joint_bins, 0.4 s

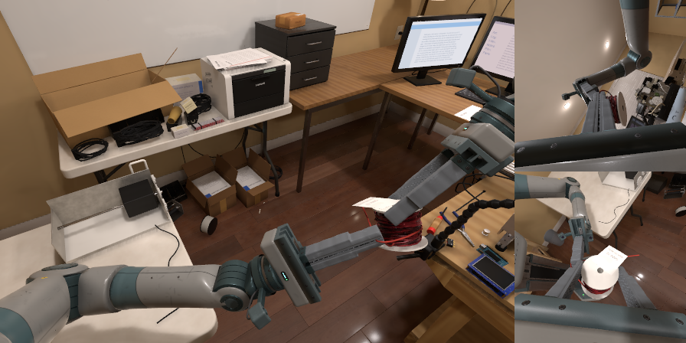R joints 72 41 -49 109 -65 97 3, 504 -122 408, -26 55 -80, 87 -23 -44, 73. L joints 36 34 -73 125 56 23 102, 442 -86 398, 23 -82 53, -29 -57 -77, 0. Torso joints 751. Head 14 39. Camera 138 21 747, 75 19 -63, 25 -97 0

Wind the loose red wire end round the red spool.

110 129 127 106 190 126 162 127 167 126 95 126 132 164 231 1 128 128 128
